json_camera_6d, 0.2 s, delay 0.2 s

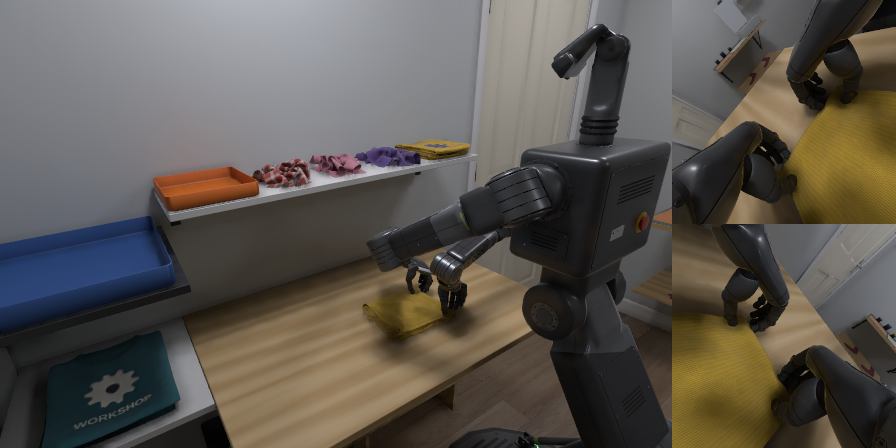R 355 270 1208, 5 94 35, 48 -33 81, 24, tips 15 27 124, 21 67 125, 4 66 125, -13 65 122, -28 66 109. L 289 234 1315, 4 94 35, -99 8 -10, 23, tips 15 -27 124, 21 -65 125, 4 -66 125, -13 -65 122, -28 -67 109. Base. Camera 1493, -5 -94 -35
{"right": {"position": [0.355, 0.270, 1.208], "rotation": [-0.877, -0.131, 0.463, 0.479, -0.328, 0.814], "gripper": 0.024, "thumb": [0.015, 0.027, 0.124], "index": [0.021, 0.067, 0.125], "middle": [0.004, 0.066, 0.125], "ring": [-0.013, 0.065, 0.122], "little": [-0.028, 0.066, 0.109]}, "left": {"position": [0.289, 0.234, 1.315], "rotation": [0.126, 0.342, -0.931, -0.991, 0.081, -0.105], "gripper": 0.023, "thumb": [0.015, -0.027, 0.124], "index": [0.021, -0.065, 0.125], "middle": [0.004, -0.066, 0.125], "ring": [-0.013, -0.065, 0.122], "little": [-0.028, -0.067, 0.109]}, "base": [0.000, 0.000, 0.000]}

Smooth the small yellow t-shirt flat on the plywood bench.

{"right": {"position": [0.353, 0.274, 1.206], "rotation": [-0.876, -0.128, 0.465, 0.479, -0.332, 0.812], "gripper": 0.012, "thumb": [0.015, 0.032, 0.124], "index": [0.021, 0.060, 0.125], "middle": [0.004, 0.058, 0.125], "ring": [-0.013, 0.057, 0.122], "little": [-0.028, 0.060, 0.109]}, "left": {"position": [0.285, 0.237, 1.315], "rotation": [0.124, 0.339, -0.933, -0.991, 0.084, -0.102], "gripper": 0.000, "thumb": [0.015, -0.033, 0.124], "index": [0.021, -0.057, 0.126], "middle": [0.004, -0.058, 0.125], "ring": [-0.013, -0.057, 0.122], "little": [-0.028, -0.060, 0.109]}, "base": [0.000, 0.000, 0.000]}
